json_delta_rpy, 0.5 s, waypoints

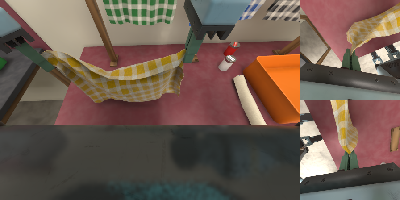R 390 -92 1105, -1 0 -100, 100 3 -1, 3. L 377 265 1088, 0 0 -100, -61 -79 0, 2. Base. Head 0 63. Camera 183 0 1274, 45 0 -89, 0 -100 0

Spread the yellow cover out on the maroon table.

{"right": {"position": {"x": -13.2, "y": 6.0, "z": 7.2}, "rotation": {"roll": -0.3, "pitch": -0.1, "yaw": -0.8}}, "left": {"position": {"x": -2.7, "y": 25.8, "z": 24.0}, "rotation": {"roll": 0.3, "pitch": -0.1, "yaw": -7.0}, "grip": 0.03}}
